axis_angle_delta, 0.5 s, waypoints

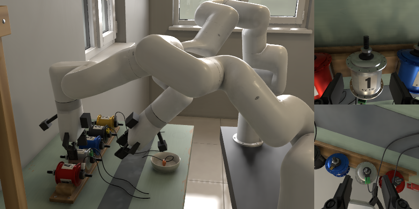R 516 49 107, 67 -14 -73, -9 96 -27, 51. L 664 44 93, -6 -10 -99, -7 -99 10, 74. Camera 325 1008 611, 8 -93 -35, -100 -9 0

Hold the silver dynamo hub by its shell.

right position: 6.1 1.6 -0.5; rotation: -0.45 -0.65 -0.62 10.2
left position: -0.2 -0.2 -2.8; rotation: -0.33 -0.94 0.10 0.2
